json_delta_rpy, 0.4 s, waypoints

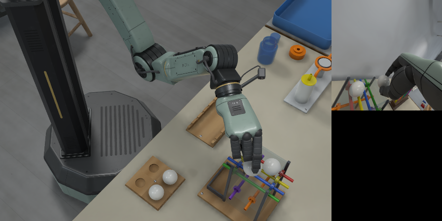R 464 -647 1021, 13 -49 -86, 2 -87 50, 21, tips 19 29 148, 20 85 150, 8 53 80, -13 50 71. Base. Camera 217 -1129 1903, 5 59 -80, 100 -9 -1

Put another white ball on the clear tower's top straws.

{"arm": {"position": {"x": 28.9, "y": -12.7, "z": -5.0}, "rotation": {"roll": -0.5, "pitch": -0.2, "yaw": 0.1}, "grip": 0.05, "thumb": {"thumb_x": 0.1, "thumb_y": 3.1, "thumb_z": -0.6}, "index": {"index_x": 0.9, "index_y": -4.0, "index_z": -1.2}, "middle": {"middle_x": 0.0, "middle_y": -0.5, "middle_z": 0.7}, "ring": {"ring_x": 0.0, "ring_y": -0.5, "ring_z": 0.5}}, "base": {"forward": 0.1, "left": 0.0, "turn_left": 0.0}}
